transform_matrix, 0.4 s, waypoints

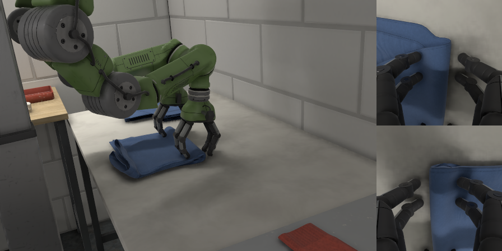R 344 -69 20, -15 1 -99, -99 7 15, 53, tips 18 -35 147, 18 34 147, -18 35 147, -18 -35 147. L 361 128 20, -15 1 -99, 99 -7 -15, 54, tips 18 35 147, 18 -35 147, -18 -35 146, -18 35 147. Base. Camera -105 -977 452, 41 85 -33, 88 -46 -9
right matrix: -0.074 -0.987 -0.145 0.344 -0.997 0.073 0.011 -0.069 0.000 0.145 -0.989 0.020; gripper: 0.053; thumb: 0.018 -0.035 0.147; index: 0.018 0.034 0.147; middle: -0.018 0.035 0.147; ring: -0.018 -0.035 0.147
left matrix: 0.072 0.986 -0.148 0.361 0.997 -0.071 0.010 0.128 0.000 -0.149 -0.989 0.020; gripper: 0.054; thumb: 0.018 0.035 0.147; index: 0.018 -0.035 0.147; middle: -0.018 -0.035 0.146; ring: -0.018 0.035 0.147
base: 0.000 0.000 0.000

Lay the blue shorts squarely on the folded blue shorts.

right matrix: -0.074 -0.987 -0.143 0.344 -0.997 0.073 0.011 -0.069 0.000 0.144 -0.990 0.019; gripper: 0.047; thumb: 0.018 -0.031 0.147; index: 0.018 0.031 0.147; middle: -0.018 0.031 0.147; ring: -0.018 -0.031 0.147
left matrix: 0.072 0.987 -0.143 0.361 0.997 -0.070 0.016 0.128 0.005 -0.144 -0.990 0.018; gripper: 0.047; thumb: 0.018 0.031 0.147; index: 0.018 -0.031 0.147; middle: -0.018 -0.031 0.146; ring: -0.018 0.031 0.146
